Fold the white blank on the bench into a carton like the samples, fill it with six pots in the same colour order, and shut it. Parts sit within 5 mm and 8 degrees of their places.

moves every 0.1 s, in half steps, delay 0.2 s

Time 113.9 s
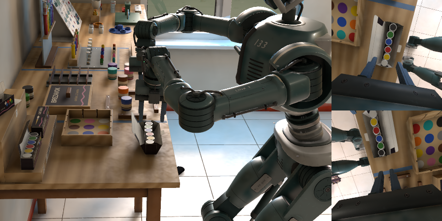C523 R488667660502598482400501493018e524619735 L494669617495598518600503507054e523625539

R447516428492500501500e458508434
R452518435494500501500e465504439
R469512459
hold
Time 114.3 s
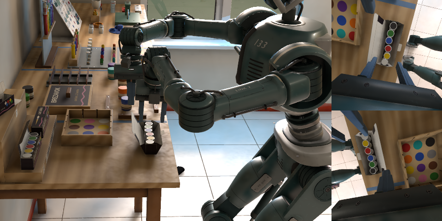C523 R477670645502597477400500493000e514621721 L494670617496598517600503507054e523625539

hold
R500500502
hold
hold
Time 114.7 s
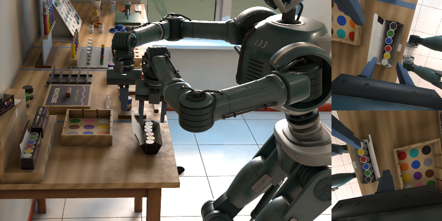C523 R473671640502597476400500493000e511621716 L494670617496598517600503507054e523625539

R500500522 L497518531508500499489
R497500543 L492538562516500497479
R495500556 L491548579519500495500
R497500551 L492546570518500497488
R498500533 L495546543512500498500
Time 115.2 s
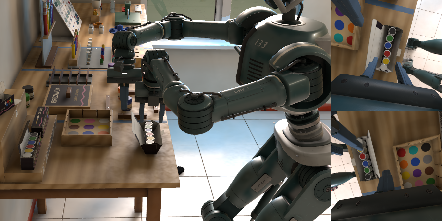C523 R472671642501597476400500493000e513621719 L493672621496598521600502507048e522629542

L499546518
L498538502
L500530498
L500516500
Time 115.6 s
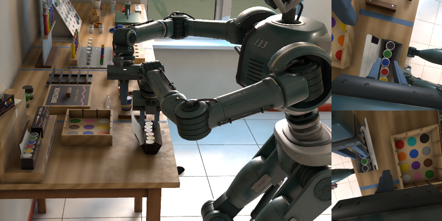C523 R472671651502597476400500493000e516621724 L492683633498595531600499507032e522636548

hold
L500500500
L500500500500500500490
hold
hold
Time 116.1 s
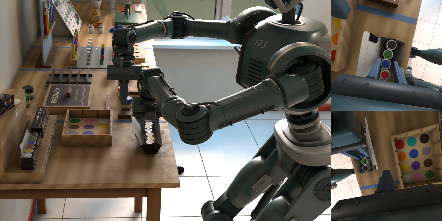C523 R472671651502597476400500493000e516621724 L492688633498595531600500507032e522638548

hold
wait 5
L500498500
L500496498
L502496498
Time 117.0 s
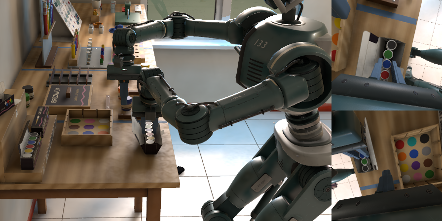C523 R472671651502597476400500493000e516621724 L492687633498595531600499507025e522638548

L503498495
L504502497
L502506500
hold
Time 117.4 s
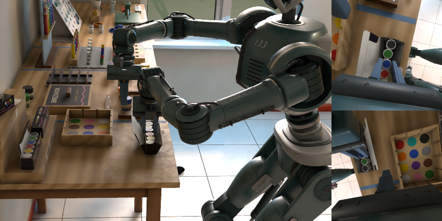C523 R472671651502597476400500493000e516621724 L492687632498595531600500507025e523638547

L500502500500500500510
L500500500500500500506
hold
hold
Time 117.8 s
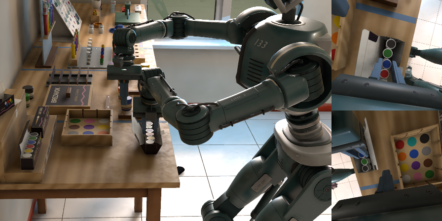C523 R472671651502597476400500493000e516621724 L492688632498595531600500507026e523638547

L500496500
L502472500
R501500496 L501446494498500500512
R502500477 L501438469492500503500
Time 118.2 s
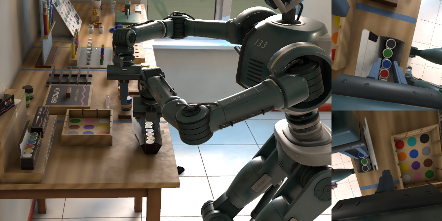C523 R472671651502597476400500493000e516621724 L493687632498595531600499507031e523638547

R503500457 L504446442484500503520e498454468
R503500447 L506450428480500503500e502452463
R504500451 L506454430480500503500e504454465
R503500469 L505472457e504472477
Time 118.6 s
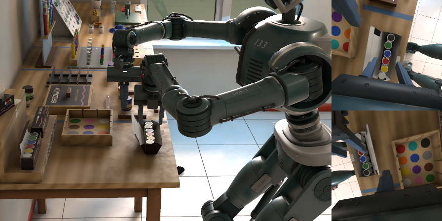C523 R472671645502597476400500493000e514622721 L493675624497597524600502507054e522631544

Le503492491
hold
hold
hold
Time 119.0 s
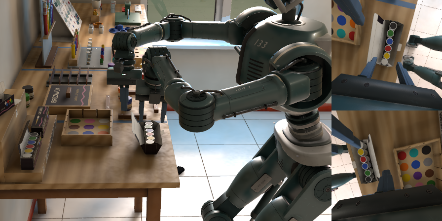C523 R473671640501597476400500493000e511622716 L494670617496598517600503507054e523625538

hold
R502516502
R507532503
R507538505
R511536506
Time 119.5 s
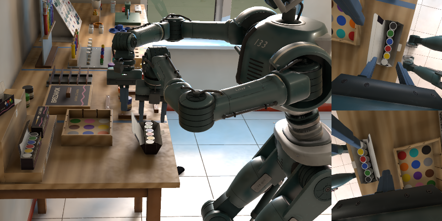C523 R473672640501597476400500493000e512622716 L494670617496598517600503507054e523625539

R527524505
R545508504
R556498505e515496528
R558496504e515492528
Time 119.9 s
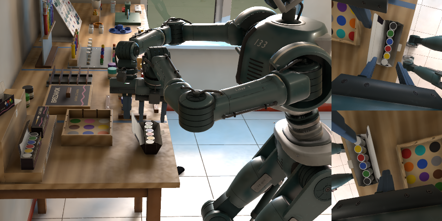C523 R476679641502597476400500493000e513626719 L494670617496598517600503507054e523625539

R551500503
R541508503 L500502500
R531518501 L500514500
R525522502 L500526500
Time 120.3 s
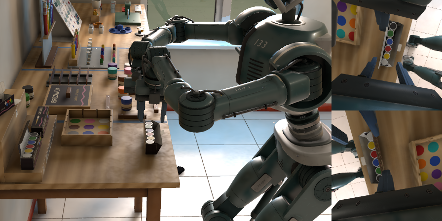C523 R486679642501597476400499493000e516625724 L494670617496598517600503507054e523625539

R516522501500500502500 L498534500
R508516501499500506500 L500536500
R504510499499500508500 L500536502
R502508500499500508500 L500532500
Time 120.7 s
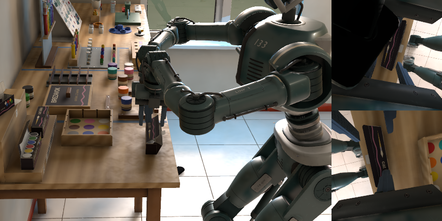C523 R493683642501597476400499493000e518627726 L494674617496598517600503507054e523628539

R500504500499500506500 L500520500
hold
hold
hold
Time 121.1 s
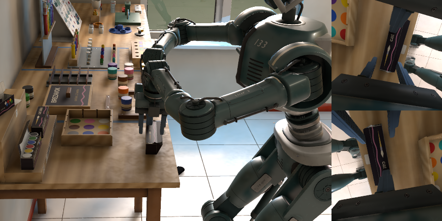C523 R493684642495597475400493493000e519627727 L494681617496598517600503507054e524631539

hold
hold
R498502500
hold
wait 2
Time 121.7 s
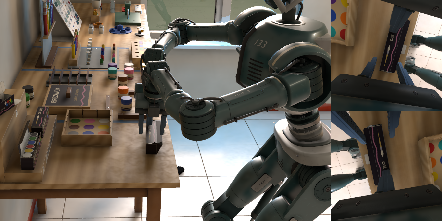C523 R493684642495597475400493493000e519627727 L494681617496598517600503507054e524631539

hold
R502502502500502500500 L500514502500504500500
R504504501500504500500 L500526502500506500500
R506506501500504500500 L500528500500504502500
R508506501502504500500 L498520500499502506495
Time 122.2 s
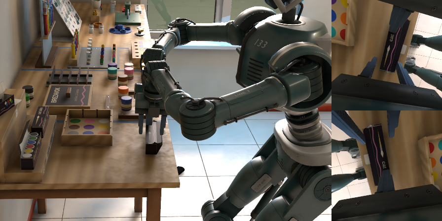C523 R493684642495597475400493493000e519628727 L494681617496598517600503506054e524631539

L496514501499500518500
L494516501499500531491
R502506500 L492518499501500538500
L492516499501500540493
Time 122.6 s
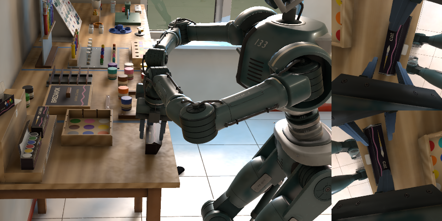C523 R494685642494597476400493496000e519628727 L494685617491598517600509503050e524633538

L498504500501500538500
L500502502502500534462
L500500502502500524500
L502500502500500514500
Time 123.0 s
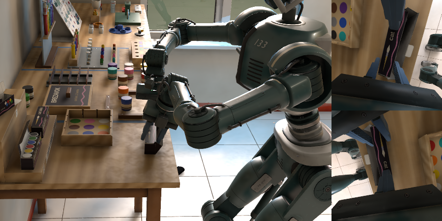C523 R494685642494597476400493496000e519628727 L493688617464592516593535503038e526635535

hold
hold
hold
hold
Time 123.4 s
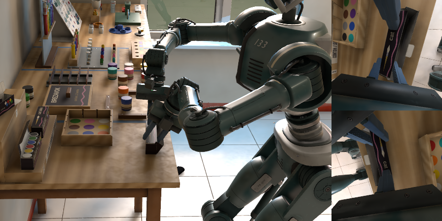C523 R494685642494597476400493496000e519628727 L493688617453587516588547503030e527636535

hold
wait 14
L500502502500500500510
L500502502500500500505
hold
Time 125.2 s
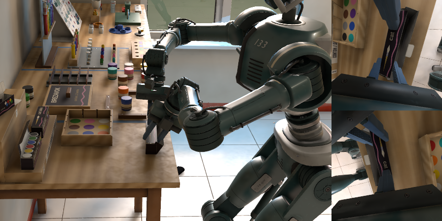C523 R494685642494597476400493496000e519628727 L493688617453587515588547503030e527636535

hold
R502496498498500498500 L502492500500500490504
R505478493493500493500 L510480498500500474500
R517468483490498490500 L512474498499500462520e489470504
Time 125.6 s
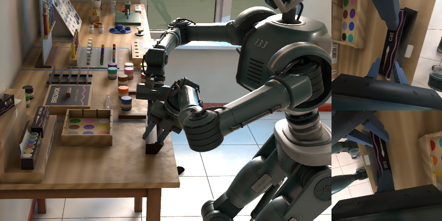C523 R494685642494597476400493496000e519628727 L493688617453587515588547503035e527637535

R540476473490498490500 L510478498500500455500
R557488464492500487500 L510490500500500453522
R560492461492500487500 L516502501500500453500
R557500466494500487500e491504485 L516516501500500465500
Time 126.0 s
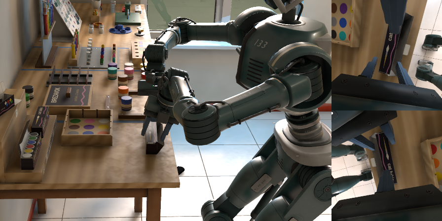C523 R498680639500596471400499496000e519627727 L495684617475595516597524504056e525632536

R552514473496500487500 L508528501501500482500
R534520484498500488500 L498528498499500496484
R511516494 L492514499500500500500
R494508499 L488504500500500500473
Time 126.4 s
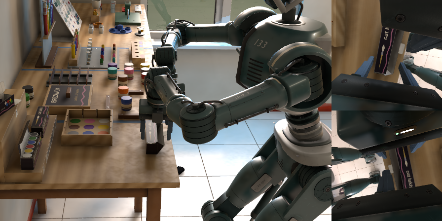C523 R510680632509594466400508496000e517629724 L498686617499598517600500504070e524634539

R490506500 L486500500
R490506500 L488500500500500500486
R490506500 L492500499
R484504499 L496500499500500500497
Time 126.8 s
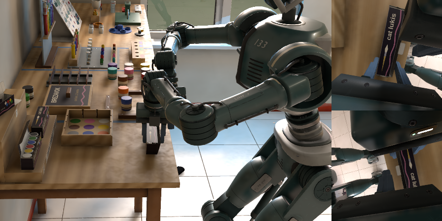C523 R511683631511593466401511496000e517630724 L496688617500598517600500504040e524634539

R471502499 L498500500
R465498498
R467498500 L500500500500500500490
R474498500 L500500500500500500490
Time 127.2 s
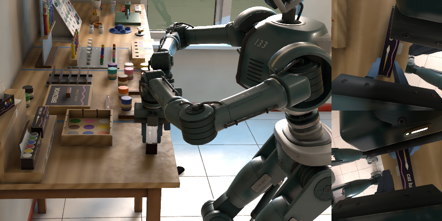C523 R508684631511593466401511496000e517631723 L495688617500598517600499504035e524634540

R478498500
R482500499
R487504498
R494504499
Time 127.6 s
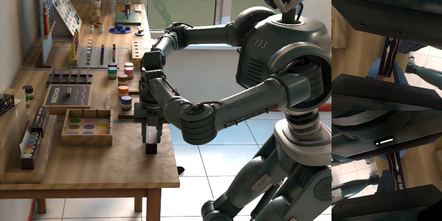C523 R502683631512593466401511496000e516630721 L494688617500598517600499504034e524634540

hold
hold
hold
R500502500
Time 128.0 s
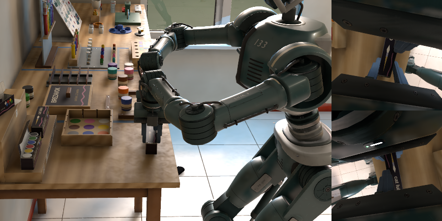C523 R499684631511593466401511496000e516631721 L494688617500598517600500504034e524634540

R500510500
R500518500
R500518500
hold
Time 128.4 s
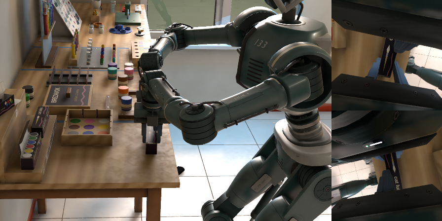C523 R499684631511593466401510496000e516631721 L494688617500598517600500504034e524634540

hold
R500518500
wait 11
R500496500 L500500500500500500514
R501476504502500500510 L500494500500500500520
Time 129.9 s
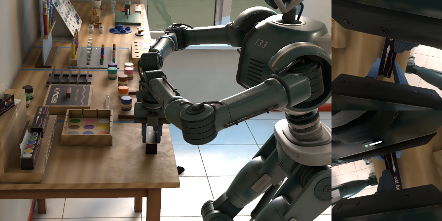C523 R499684631511593466401510496000e516631721 L494688617499598517600500504034e524634540

R502462526503500504509 L499472496
R503462552505500507512 L503448491
R503466566507500507500 L510444476502500500500
R501468567507500507514 L517452458504500499500
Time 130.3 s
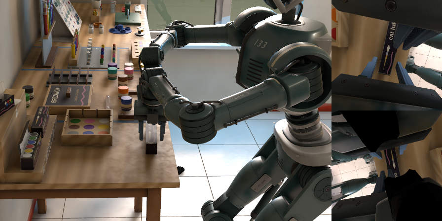C523 R500679634510594467400509496008e516629722 L494684617499598517600500504054e524633539

R501468565507500507500 L520458450506500501500
R501470567507498507507 L520458452506500501500
R502470569508498509500 L520458452506500499500
R501472563507500507500e538472542 L520462454506500499500
